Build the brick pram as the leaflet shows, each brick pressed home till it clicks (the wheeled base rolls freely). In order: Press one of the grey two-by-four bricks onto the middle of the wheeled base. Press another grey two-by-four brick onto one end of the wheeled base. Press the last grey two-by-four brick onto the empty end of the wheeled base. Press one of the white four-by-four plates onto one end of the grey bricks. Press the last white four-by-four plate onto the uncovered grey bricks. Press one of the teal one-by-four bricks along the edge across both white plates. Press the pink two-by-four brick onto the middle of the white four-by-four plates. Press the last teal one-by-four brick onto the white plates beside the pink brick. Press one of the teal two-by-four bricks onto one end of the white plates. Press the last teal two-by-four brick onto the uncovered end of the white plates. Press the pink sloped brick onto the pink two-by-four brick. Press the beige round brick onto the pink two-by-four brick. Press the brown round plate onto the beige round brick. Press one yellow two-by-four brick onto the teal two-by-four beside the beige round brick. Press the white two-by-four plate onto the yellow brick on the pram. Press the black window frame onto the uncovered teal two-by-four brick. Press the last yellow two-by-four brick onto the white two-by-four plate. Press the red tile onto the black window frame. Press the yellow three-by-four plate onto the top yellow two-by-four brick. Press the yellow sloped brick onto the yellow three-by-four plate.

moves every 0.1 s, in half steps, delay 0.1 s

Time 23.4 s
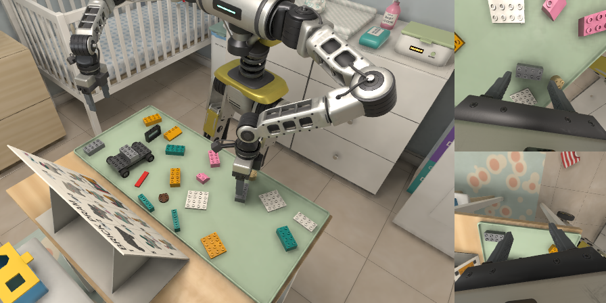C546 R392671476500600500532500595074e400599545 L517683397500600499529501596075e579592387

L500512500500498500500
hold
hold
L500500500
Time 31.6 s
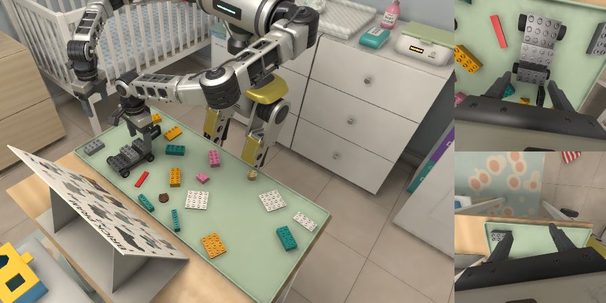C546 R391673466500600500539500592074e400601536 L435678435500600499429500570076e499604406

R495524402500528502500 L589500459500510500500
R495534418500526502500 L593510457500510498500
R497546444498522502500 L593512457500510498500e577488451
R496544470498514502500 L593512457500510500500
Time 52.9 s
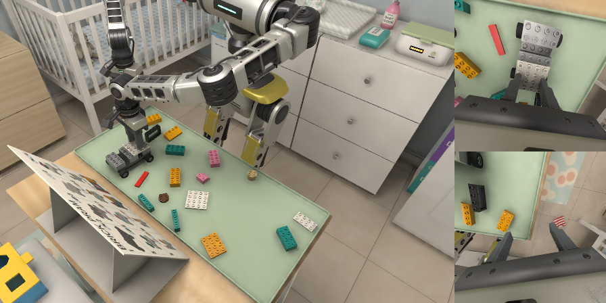C546 R416670487499600500404499527076e402597555 L430679433499600499428500570038e495605410

L504552504
L506552504
L506542504
L506526504
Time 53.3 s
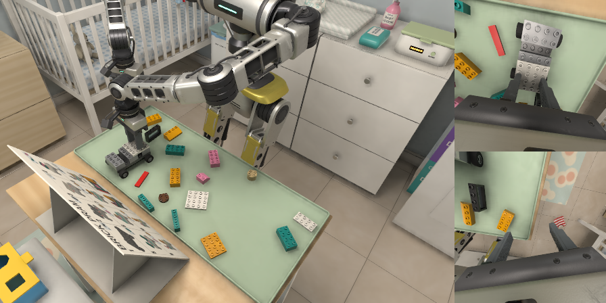C546 R416671487499600500404499527076e402597555 L430679433499600499428500570038e495605410

L506510504
L504498504
L502488502
L500484500
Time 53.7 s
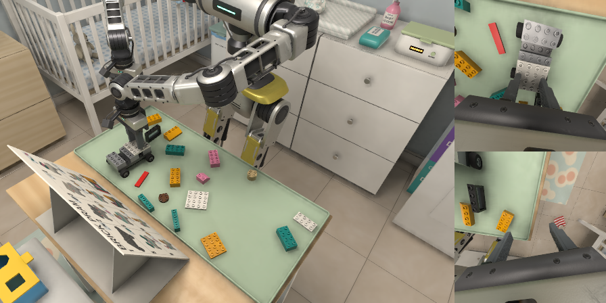C546 R416671487500600500404500527076e402597555 L431679434500600500428500570038e496605409

L500488498
hold
L500498500
hold
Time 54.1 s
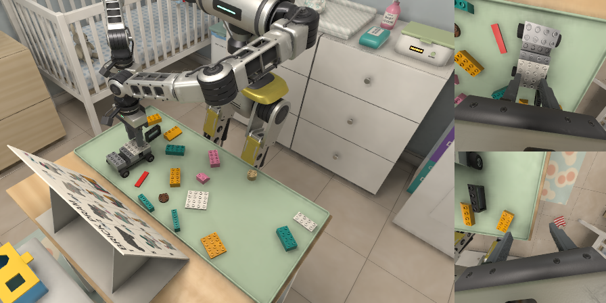C546 R416671487500600500404500527076e402597555 L431677434500600500428500570038e496604409

hold
L502500498500498500537
L516492486500492500500
L532486470500484500500
L553494451500478500500
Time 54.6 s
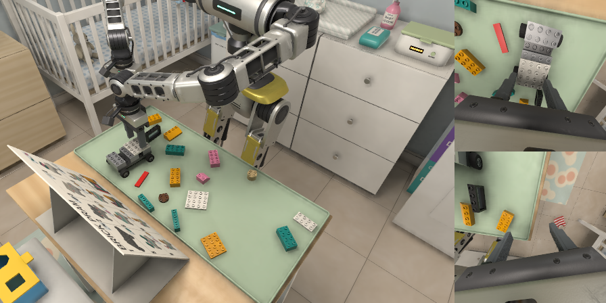C546 R416671487500600500404500527076e402597555 L432676433500600500426500568070e497603407

L569506437500474500500e565490439
L575512431500474500500e573494441
L577512433502474500500e575494447
L577514433502474500500e579496453
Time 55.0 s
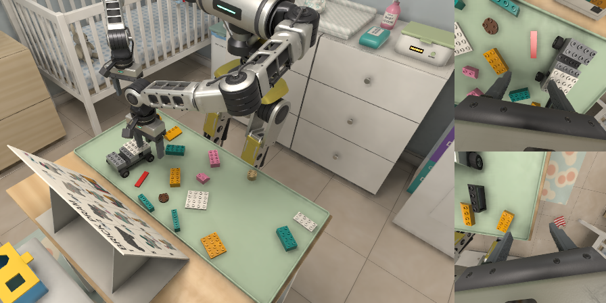C546 R416671487500600500404500527076e402597555 L447676420500600500415500553075e511601395

L575512431500472500500
L575514433500472498500
L575514433500474498500
L575512433500474500500
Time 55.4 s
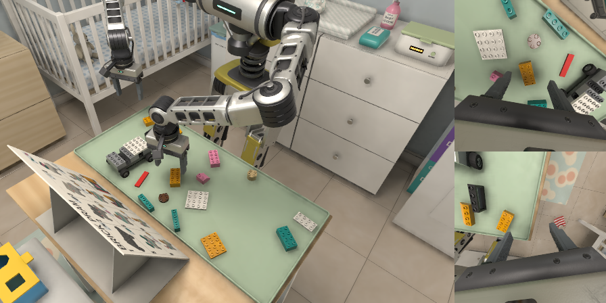C546 R416671487500600500404500527076e402597555 L464679406500600500406500534075e530600386

L573514435500474500500
L559530447500476498500
L541544463500480498500
L522538480498488500500
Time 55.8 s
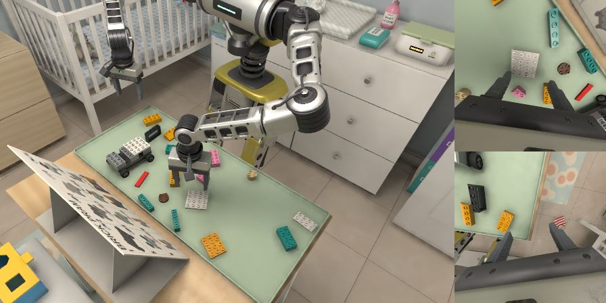C546 R416671487500600500404500527076e402597555 L480683392500600500401500515075e546601383

L506524494500494500500
L500512500500498500500
hold
hold
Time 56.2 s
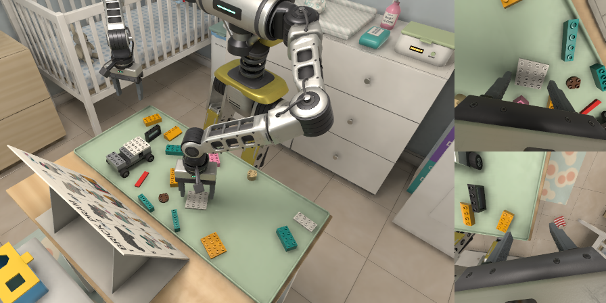C546 R416671487500600500404500527076e402597555 L483689390500600500400500508075e548603384

hold
L498514498
L498526496
L498524498
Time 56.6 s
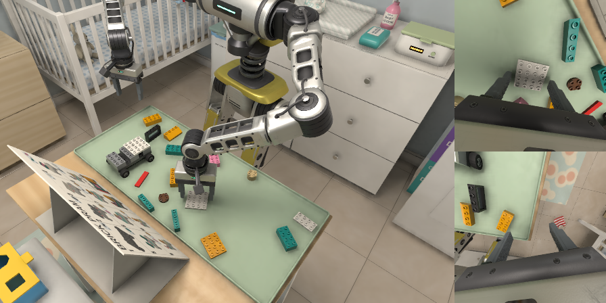C546 R416671487500600500404500527076e402597555 L482691390500600500400500508075e547604384

L500516500
L500508500
hold
L500500500
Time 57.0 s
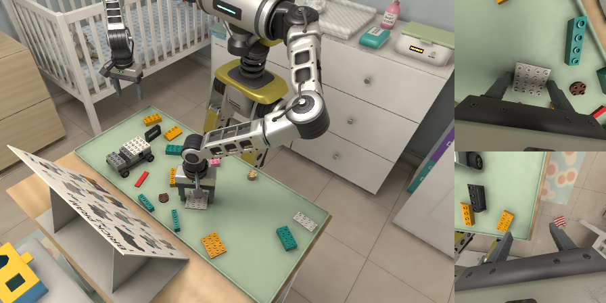C546 R416671487500600500404500527076e402597555 L482694389500600500400500508075e546606384

hold
L500500500500500500478
hold
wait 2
L500496500
